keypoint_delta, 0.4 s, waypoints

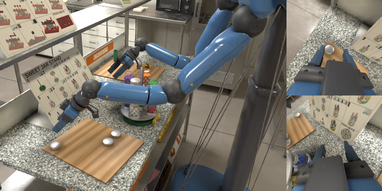R -139 619 1315, -67 64 -36, -48 0 88, 62. L -317 651 877, -64 77 2, 3 0 100, 61. Base. Camera 1623, 2 50 87, 100 -4 0

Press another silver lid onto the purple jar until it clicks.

R500500500 L476515488496501491504500491
